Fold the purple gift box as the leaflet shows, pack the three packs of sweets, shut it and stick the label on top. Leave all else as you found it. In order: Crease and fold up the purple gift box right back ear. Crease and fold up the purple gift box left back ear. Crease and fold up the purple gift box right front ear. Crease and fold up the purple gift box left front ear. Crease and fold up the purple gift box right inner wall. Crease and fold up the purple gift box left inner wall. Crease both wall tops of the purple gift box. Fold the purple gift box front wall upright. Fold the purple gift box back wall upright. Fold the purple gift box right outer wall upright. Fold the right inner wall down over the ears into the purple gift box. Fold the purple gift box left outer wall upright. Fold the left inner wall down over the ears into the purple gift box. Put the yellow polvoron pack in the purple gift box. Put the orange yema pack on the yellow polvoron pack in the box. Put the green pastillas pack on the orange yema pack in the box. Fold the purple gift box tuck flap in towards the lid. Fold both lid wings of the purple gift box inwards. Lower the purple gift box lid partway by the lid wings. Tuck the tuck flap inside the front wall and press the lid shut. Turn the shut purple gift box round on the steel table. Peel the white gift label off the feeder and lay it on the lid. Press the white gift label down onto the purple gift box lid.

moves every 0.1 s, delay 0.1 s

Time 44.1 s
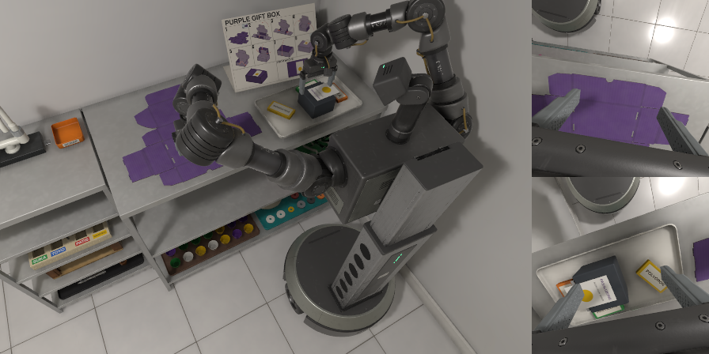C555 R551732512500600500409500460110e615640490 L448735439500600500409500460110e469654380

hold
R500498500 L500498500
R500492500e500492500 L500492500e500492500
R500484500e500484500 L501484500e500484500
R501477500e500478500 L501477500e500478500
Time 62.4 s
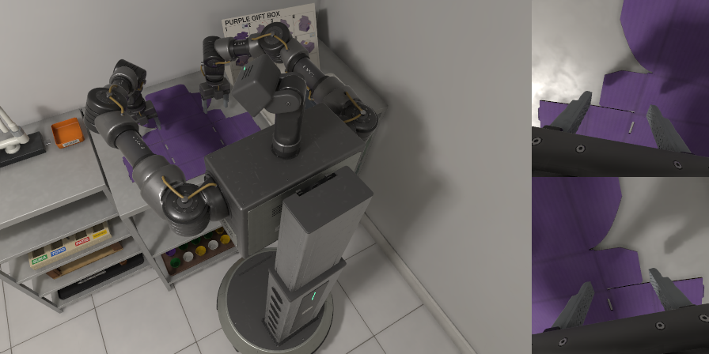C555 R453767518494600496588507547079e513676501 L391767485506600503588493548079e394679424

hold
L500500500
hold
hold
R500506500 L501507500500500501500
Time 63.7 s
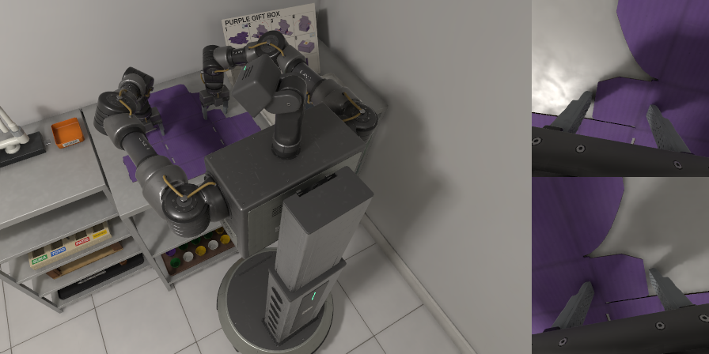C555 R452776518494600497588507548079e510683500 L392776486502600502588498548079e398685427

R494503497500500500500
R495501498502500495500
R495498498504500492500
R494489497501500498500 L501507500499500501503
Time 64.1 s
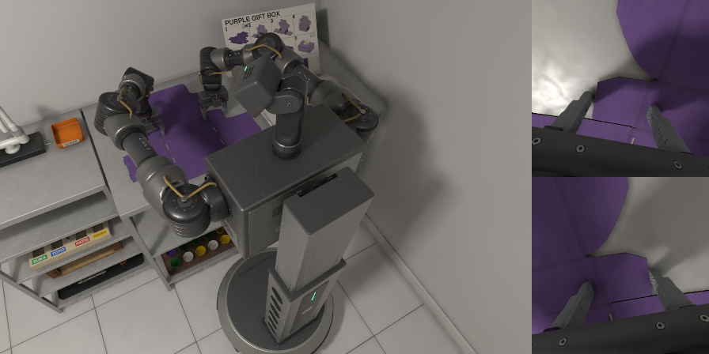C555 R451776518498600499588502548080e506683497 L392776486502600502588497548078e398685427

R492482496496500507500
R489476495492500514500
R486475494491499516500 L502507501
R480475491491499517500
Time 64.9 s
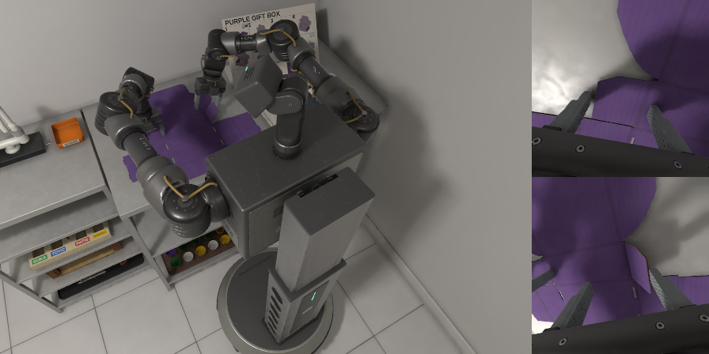C555 R444759513475596487584529546077e519676505 L392776486501600502588498548080e398686427

R476519489492500514474
R482528492494500510500
R486527494496500508500 L501507501
R490522496 L501507501
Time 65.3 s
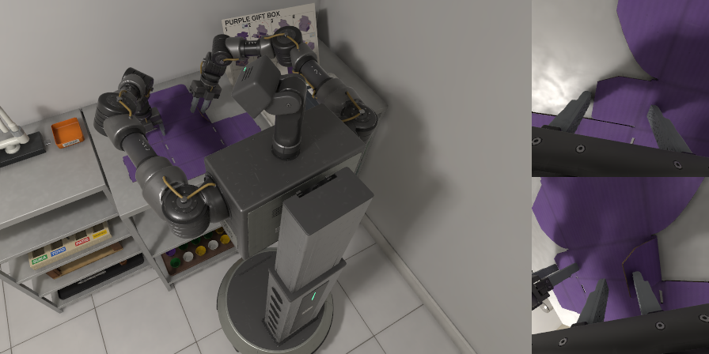C555 R435763508460589478578546542036e522685507 L392776486502600502588497548081e398685427

R492521497 L501507501499501501500
R494517499 L503505502500501499500
R497513500 L504503502501500496500
R499507501 L504503502
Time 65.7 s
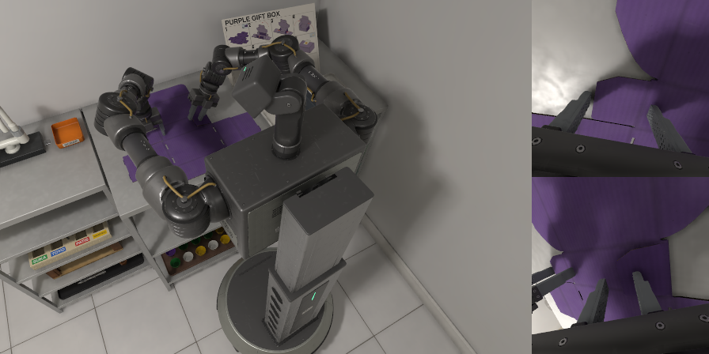C555 R432771507456587476576550542036e520692506 L393776486503600502588496548081e398686427

R499506500 L505503503501500499497
L504501502498501504497
R499506500 L504497502495500508500
L504489503498500502500
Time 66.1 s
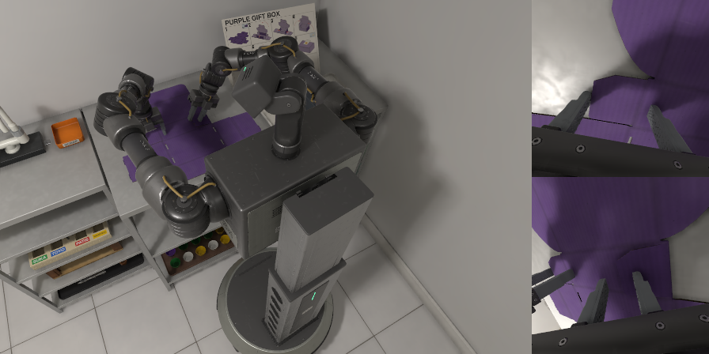C555 R432772507456587477576549542036e520692506 L393776486502600502588498548080e398685428

L506482504503500493500
L508476505507500486500
L512475507509500484500
L517476509509500483500
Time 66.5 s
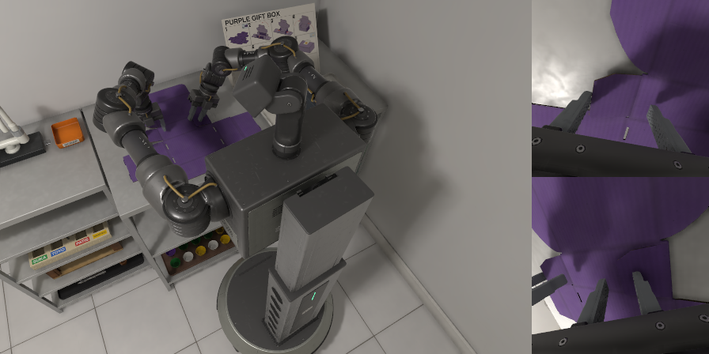C555 R432772507457587477576549542036e520692506 L395770487506600503588494548080e397681426

L522478512508501483485
L525485513508501483500
L525494514508501484470
R498506500 L526507514507501485500
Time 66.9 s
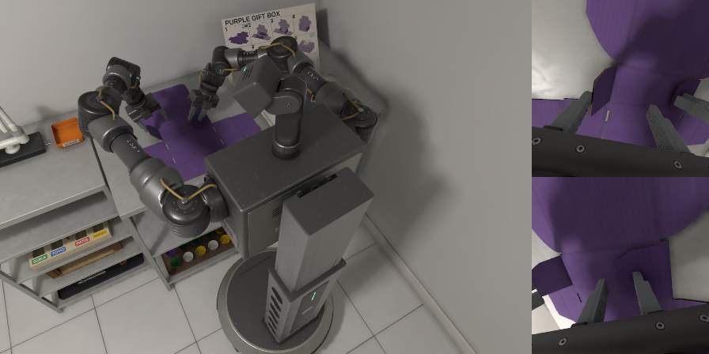C555 R432772507457587477576549542036e519692506 L400759490525596515584471546071e390679420

L523518513506500486480
L516528509504500489500
L511528507504500492500
L508523506
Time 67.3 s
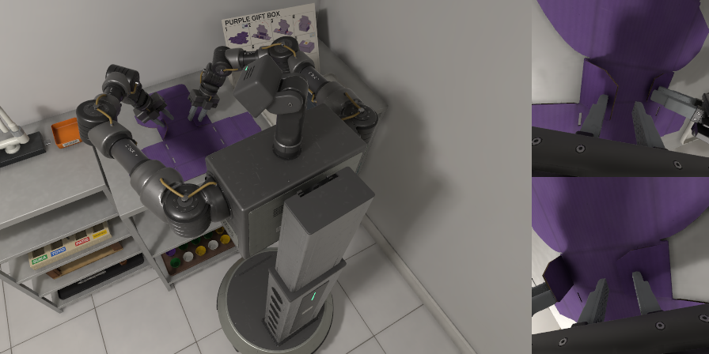C555 R432772507456587477576550542035e520692506 L409763495541589522578454542036e388686418

L507521504
L505517504
L502513502
L500508501
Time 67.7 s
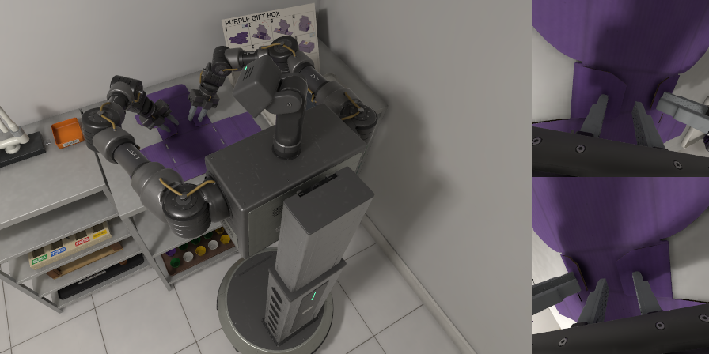C555 R432772507456587477576549542035e520692506 L413771496543587524577451541036e389693419

hold
hold
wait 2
R500496501 L498496500
R503487502499500500503 L495487499499500499503
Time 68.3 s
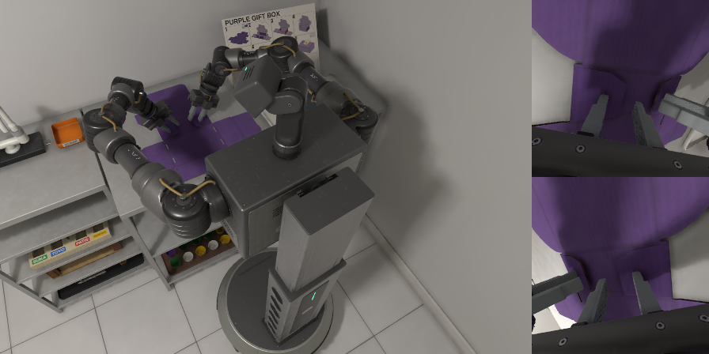C555 R432772507456587477576549542036e520692506 L413772496543587524577451541036e389693419

R508478505500500499500 L490478496499500501500
R513475506502500497506 L487475493499500503505
R515477506503500495500 L486477491498500505500e496477496
R515480507503500494508 L486480492497500506508e501477499
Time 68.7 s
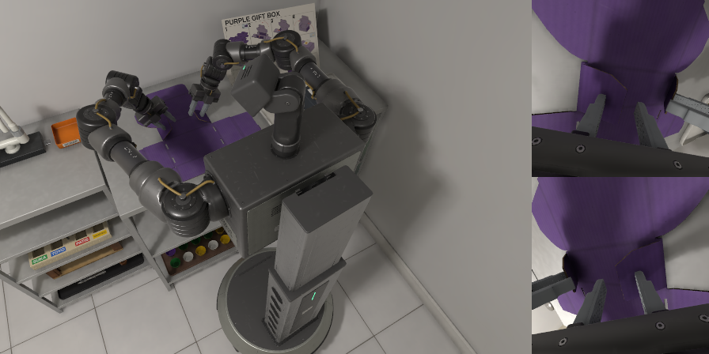C555 R434765509458588478577548542042e522686508 L409765495542588523577452542042e387688417

R512476507503500494500 L488476494496500507500e503474501
R511472502503500493507 L492472492496500507507e503472499
R523480484503500492500 L500479473496500507500
R537492467504500491506 L505492451496500508506
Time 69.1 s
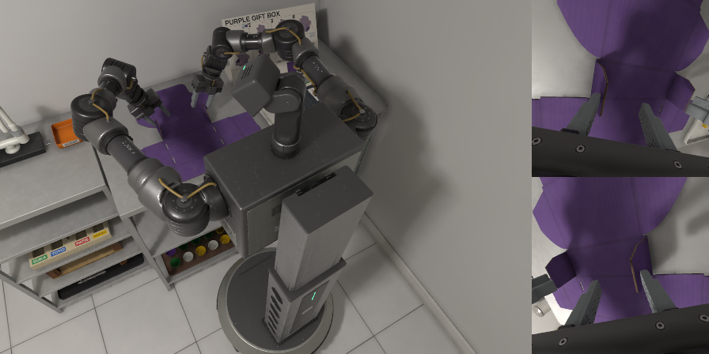C555 R440755511466592482581539544057e523677507 L404755492534592519581462544057e388678417

R544505457505500491500 L509505439496500509500
R543511455505499491507 L510511439495500509507
R542519455504499491500 L512519440495500508500
R540524456503500491506 L513524443495500508507
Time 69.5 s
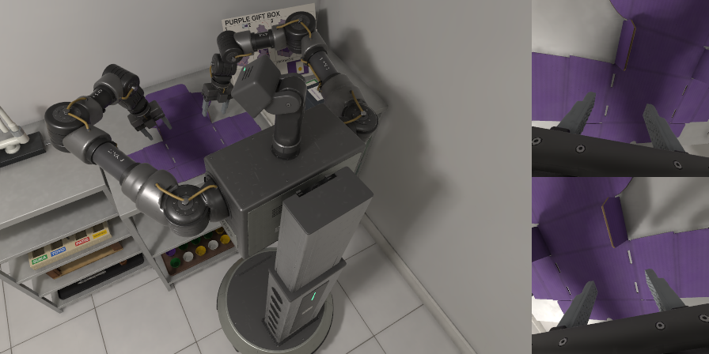C555 R456755496477597488585526546070e531673510 L408755470522597513585474546070e377674403

R538528456503500491500e494508499 L514527444495500508500
R535528458504500491504e486509496 L513527447495500508503
R530524464504500492500e485509496 L511524455496500507500
R523518473502500494500e486509495 L509518466497501505500
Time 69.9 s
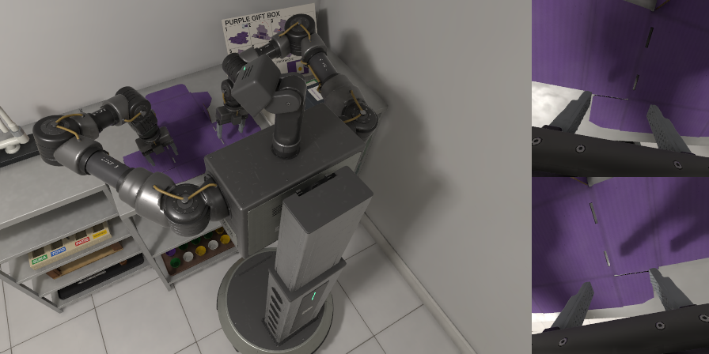C555 R472765479489599494587513547080e530676510 L414765447511599507587487548080e373678396

R513510485501500497500 L505510481
L502504493499500501500
hold
L500500500499500500500
